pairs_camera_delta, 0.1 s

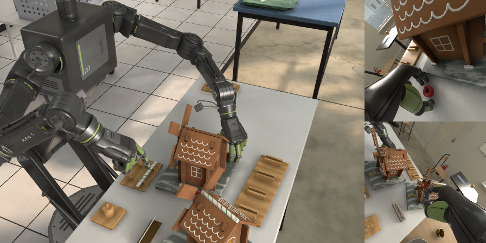R -146 120 967, -1 80 60, 100 -5 9, 0, tips 33 78 94, 29 109 122, 6 41 64, -10 38 59, -22 38 54. L 165 117 1413, -1 80 60, -37 -56 74, 44, tips 15 -17 124, 24 -76 125, 6 -76 125, -10 -40 66, -21 -39 59. Base. Camera 954, 0 -80 -60

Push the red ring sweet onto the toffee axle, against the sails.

R: position x=+0 y=+0 z=+0 thumb thumb_x=+1 thumb_y=+0 thumb_z=+0 index index_x=-1 index_y=-1 index_z=+0 middle middle_x=+0 middle_y=+0 middle_z=+0 little little_x=+0 little_y=+0 little_z=+0 | L: position x=+0 y=+0 z=+1 rotation rx=+0.1 ry=-0.1 rz=+0.0 grip=-1 thumb thumb_x=+0 thumb_y=-2 thumb_z=+0 index index_x=+0 index_y=+2 index_z=+0 middle middle_x=+0 middle_y=+2 middle_z=+0 ring ring_x=+0 ring_y=+0 ring_z=-1 little little_x=+0 little_y=+0 little_z=+0 | base forward=+0 left=+0 turn_left=+0.0
